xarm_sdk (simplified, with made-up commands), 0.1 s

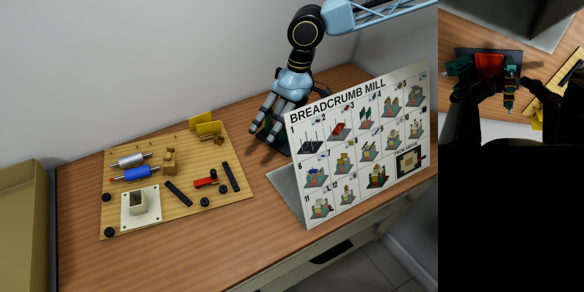R 663 -104 110, -2 8 -100, -26 96 9, 37, tips 0 -31 175, 30 121 160, 0 29 178, -30 124 157. Base. Camera 220 311 653, 62 -25 -74, -45 -89 -8
arm.set_servo_cartesian([663.4, -103.8, 109.5, 175.0, 0.0, -164.8])
arm.set_gripper_position(204)
arm.move_thumb(0.0, -31.1, 175.4)
arm.move_index(30.3, 121.1, 160.3)
arm.move_middle(0.0, 28.8, 177.8)
arm.move_ring(-30.3, 124.3, 157.3)
base.move(0.0, 0.0, 0.0)

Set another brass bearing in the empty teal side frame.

arm.set_servo_cartesian([663.6, -102.9, 123.4, 175.0, 0.0, -164.8])
arm.move_thumb(0.0, -30.9, 175.4)
arm.move_index(30.3, 125.9, 156.4)
arm.move_middle(0.0, 29.1, 177.6)
arm.move_ring(-30.3, 124.4, 157.8)
